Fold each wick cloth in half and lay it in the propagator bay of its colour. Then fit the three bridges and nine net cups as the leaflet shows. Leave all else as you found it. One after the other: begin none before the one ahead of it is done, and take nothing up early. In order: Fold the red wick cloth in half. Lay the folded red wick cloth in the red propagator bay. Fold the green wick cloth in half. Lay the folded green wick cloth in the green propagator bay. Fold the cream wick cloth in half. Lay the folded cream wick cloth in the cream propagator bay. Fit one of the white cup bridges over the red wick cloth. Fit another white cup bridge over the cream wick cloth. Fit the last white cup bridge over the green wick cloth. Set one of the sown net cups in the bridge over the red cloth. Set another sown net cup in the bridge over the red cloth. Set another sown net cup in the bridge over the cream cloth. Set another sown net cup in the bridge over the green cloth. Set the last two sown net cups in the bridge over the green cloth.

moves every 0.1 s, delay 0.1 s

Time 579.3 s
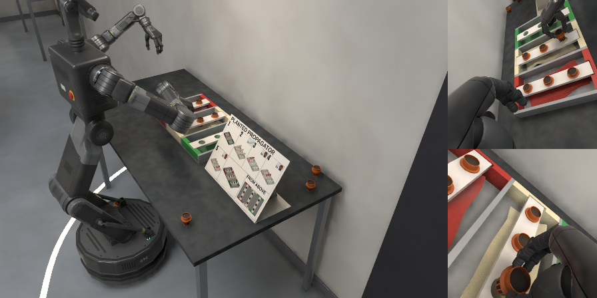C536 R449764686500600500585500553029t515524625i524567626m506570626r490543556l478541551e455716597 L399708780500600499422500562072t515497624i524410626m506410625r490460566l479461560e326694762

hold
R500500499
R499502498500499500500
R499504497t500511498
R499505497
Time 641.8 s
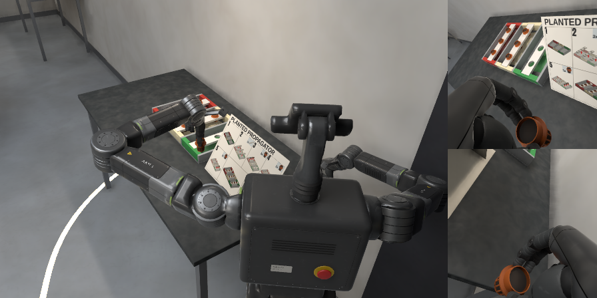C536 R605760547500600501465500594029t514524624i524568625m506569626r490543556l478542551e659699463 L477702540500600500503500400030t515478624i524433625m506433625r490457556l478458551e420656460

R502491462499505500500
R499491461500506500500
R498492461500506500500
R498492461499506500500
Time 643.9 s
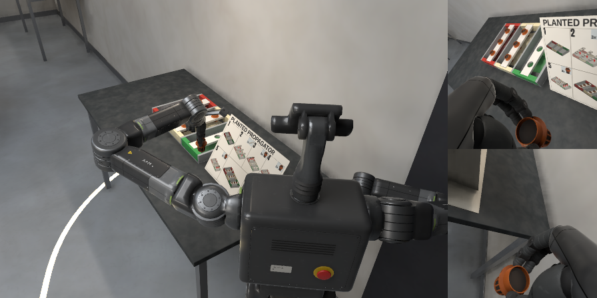C536 R604750500500600500491500600029t515524624i524568625m506569626r490543556l478542551e675696435 L479702540500600500501500400030t515478624i524433625m506433625r490457556l478458551e420656461

Rt500507498m500494497 B469517455
B462521446
B456524437
B453527431
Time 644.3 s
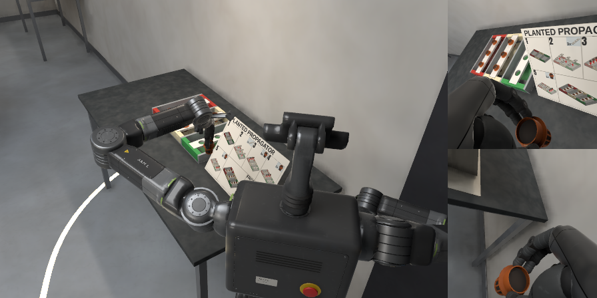C536 R606750479500600500503500600029t515524624i524567625m506569625r490543556l478542551e668696406 L487702535500600500488500401030t515478624i524433625m506433625r490457556l478458551e418656464

B450530426
B448531423
B446531421
B448530424
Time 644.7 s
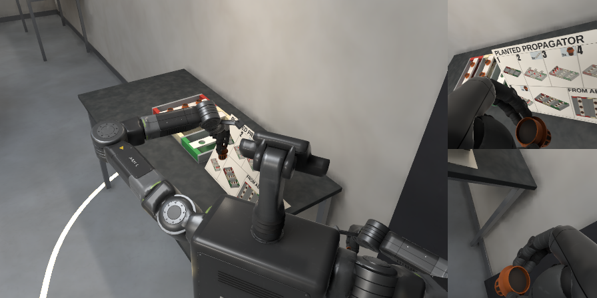C536 R603750445500600500525500597029t515524624i524567625m506569625r490543556l478542551e648696360 L500702526500600500467500406030t515478624i524433625m506433625r490457556l478458551e417656472

B450530427
B453527432
B457525436
B463521445
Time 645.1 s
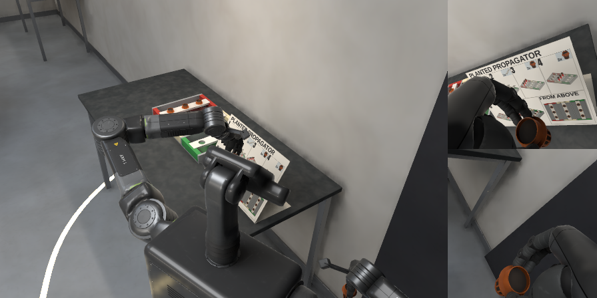C536 R592750411500600500546500589029t515524624i524567625m506569625r490543556l478542551e617696319 L509702513500600500447500415030t515478624i524433625m506433625r490457556l478458551e417656479

B469517455
B476513465
B484508477
B492504489
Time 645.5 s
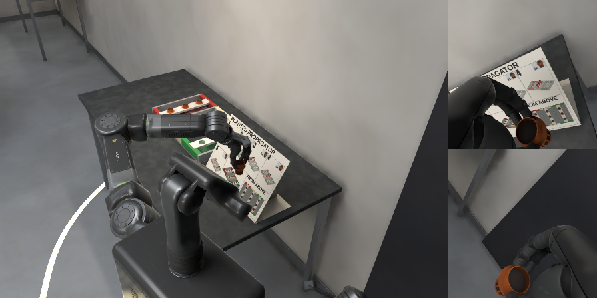C536 R581750392500600500558500581029t515524624i524567625m506569625r490543556l478542551e594696297 L513702505500600500435500424030t515478624i524433625m506433625r490457556l478458551e419656484

Lt501492499m500506498 B497504497
B496509499
B492517498
B488526496
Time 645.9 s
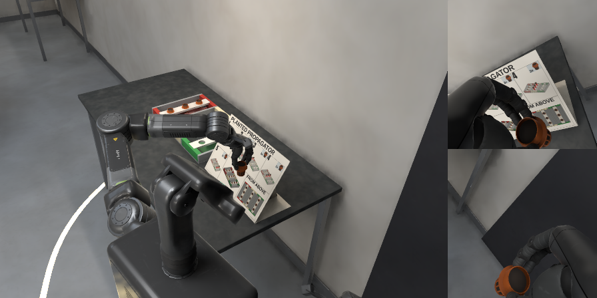C536 R580750390500600500560500580029t515524624i524567625m506569625r490543556l478542551e589696295 L514702504500600500434500425030t515478624i524433625m506432625r490457556l478458551e417656486

B485534495
B482540494
B479546492
B477552491
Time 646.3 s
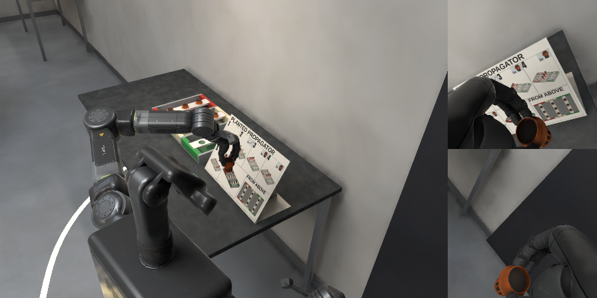C536 R565750395500600500561500579029t515524624i524567625m506569625r490543556l478542551e574696300 L501702510500600500433500426030t515478625i524433625m506432625r490457556l478458551e405656493

B475557491
B473560491
B472561490
B473561490
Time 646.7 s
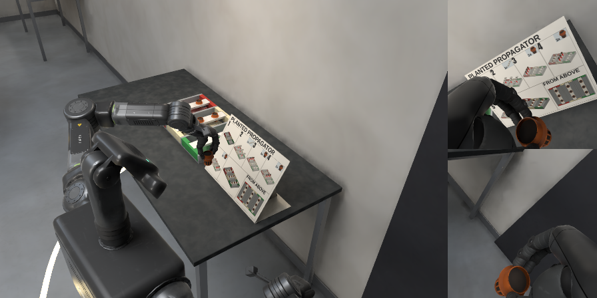C536 R543750404500600500563500577029t515524624i524567625m506569625r490543556l478542551e548696308 L482702521500600500431500428030t515478625i524433625m506432625r490457556l478458551e385656506

B473561491
B473560491
B474557491
B476553491
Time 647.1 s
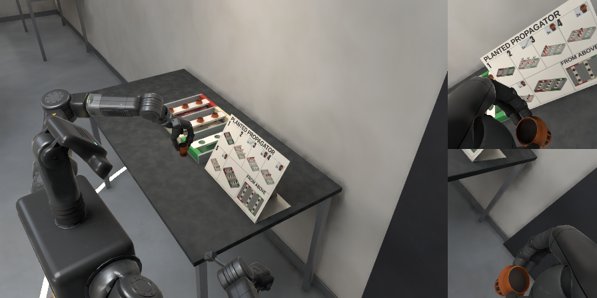C536 R517750415500600500565500576029t515524624i524567625m506569625r490543556l478542551e520696319 L460702533500600500429500430030t515478625i524433625m506432625r490457556l478458551e363656521

B479548492
B481543493
B484535495
B487528496
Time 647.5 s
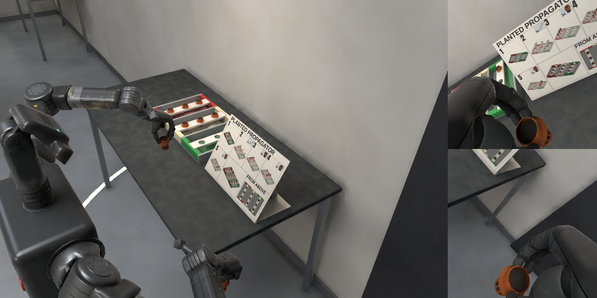C536 R496750424500600500567500574029t515524624i524567625m506569625r490543556l478542551e497696328 L442702544501600500427500432030t515478625i524433625m506432625r490457556l478458551e345656534

B491520497
B495511498
Rt501509499m501495499
hold
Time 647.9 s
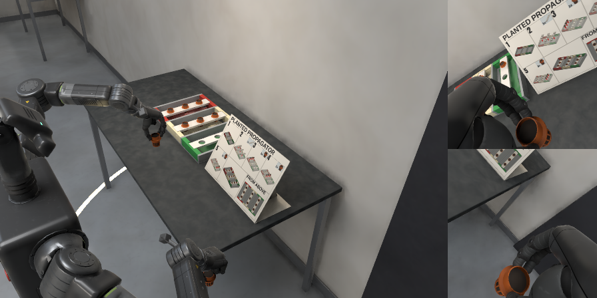C536 R488750428500600500568500573029t515524624i524567625m506569625r490543556l478542551e488696331 L434702548501600500426500433030t515478625i524433625m506432625r490457556l478458551e338656539

hold
hold
hold
hold
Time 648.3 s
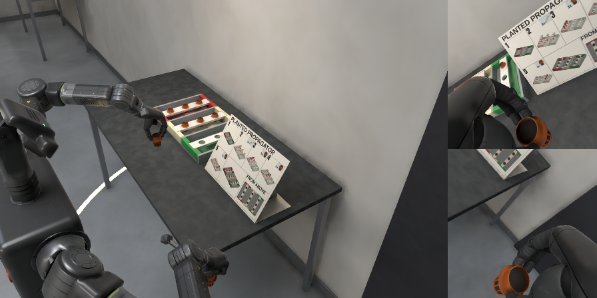C536 R489750428500600500568500573029t515524624i524567625m507569626r490543556l478542551e488696332 L436702548500600500426500433030t515478625i524433625m506432625r490457556l478458551e338656539

hold
hold
hold
hold
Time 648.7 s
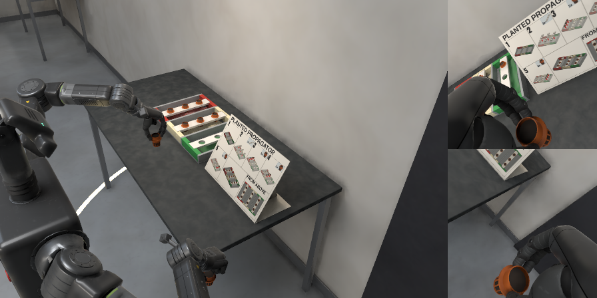C536 R488750428500600500568500573029t515524624i524567625m507569626r490543556l478542551e488696332 L435702548500600500426500433030t515478625i524433625m506432625r490457556l478458551e338656539

B502503500
B504508500
B507514499
B509519499
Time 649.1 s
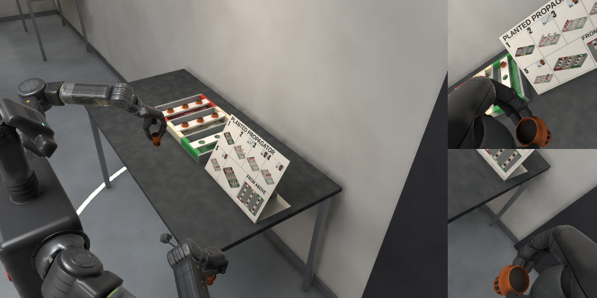C536 R488750429500600500568500573029t515524624i524567625m507569626r490543556l478542551e488696333 L435701549500600500426500433030t515478625i524433625m506432625r490457556l478458551e337656541

B512524499
B514529499
B517534499
B519539499
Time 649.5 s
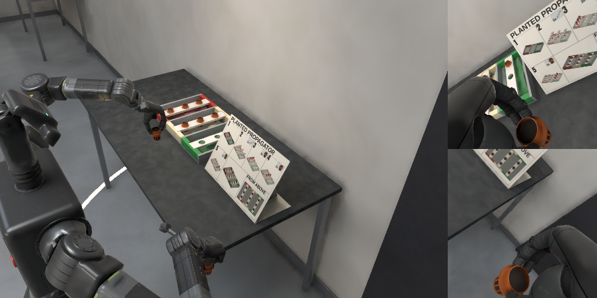C536 R486750440500600500568500573029t515524624i524567625m507569626r490543556l478542551e486696344 L434702560500600500426500433030t515478625i524433625m506432625r490457556l478458551e336656552

B521543499
B523546498
B525550498
B526553498
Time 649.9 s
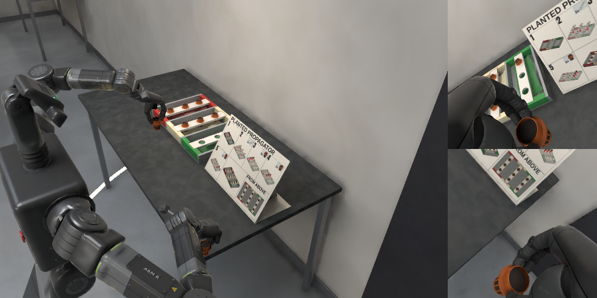C536 R483750460500600500569500573029t515524624i524567625m507569626r490543556l478542551e482696364 L431702580500600500426500433030t515478625i524433625m506432625r490457556l478458551e334656573

B528556498
B529559498
B530561498
Rt502508498m499494497 B531562498
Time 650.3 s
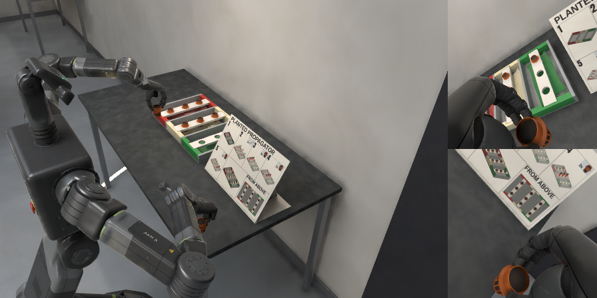C536 R480750486500600500569500572029t515524624i524567625m507569626r490543556l478542551e478696390 L428702607500600500425500434030t515478625i524433625m506432625r490457556l478458551e331656600

B532564498
B533567498
B533566498
B533566497
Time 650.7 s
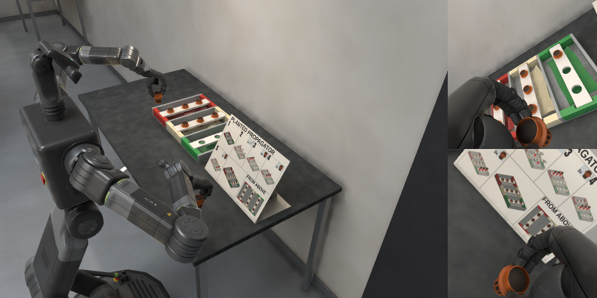C536 R476750516500600500569500572029t516524624i524567625m506569625r490543556l478542551e473696420 L425702638500600500425500434030t515478625i524433625m506432625r490457556l478458551e327656631

B532566497
B532566498
B532563498
B531563498
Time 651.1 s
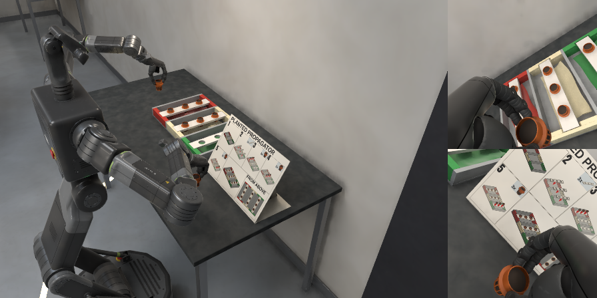C536 R471750548500600500570500571029t516524624i524567625m506569625r490543556l478542551e469696452 L421702670500600500424500435030t515478625i524433625m506432625r490457556l478458551e324656663

B530560498
B529559498
Rt500508498m500495498 B528557498
B526553498
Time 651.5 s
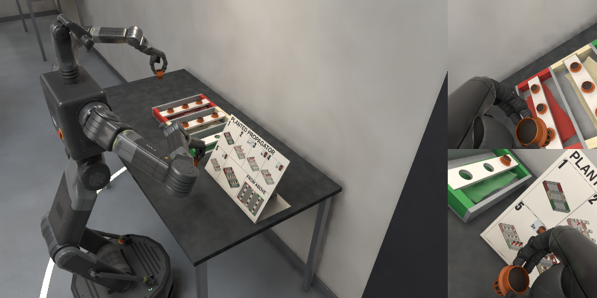C536 R468750577500600500570500571029t516524624i524567625m506569625r490543556l478542551e464696480 L419702699500600500424500435030t515478625i524433625m506432625r490457556l478458551e321656693

B525550498
B523546498
B521542499
B518537499
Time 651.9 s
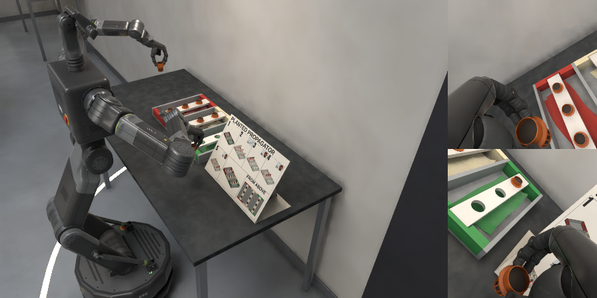C536 R465750601500600500571500571029t515524624i524567625m506569625r490543556l478542551e461696504 L417702723500600500424500436030t515478625i524433625m506432625r490457556l478458551e319656718

B516533499
B514529499
Rt499508499 B512524499
B509518499
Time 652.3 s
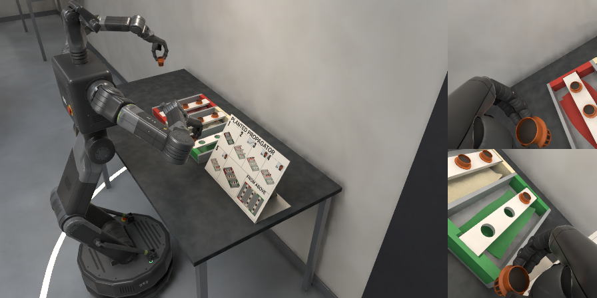C536 R463750616500600500571500570029t515524624i524567625m506569625r490543556l478542551e459696520 L415702739500600500423500436030t515478625i524433625m506432625r490457556l478458551e318656734

B507513500
B504508500
hold
hold
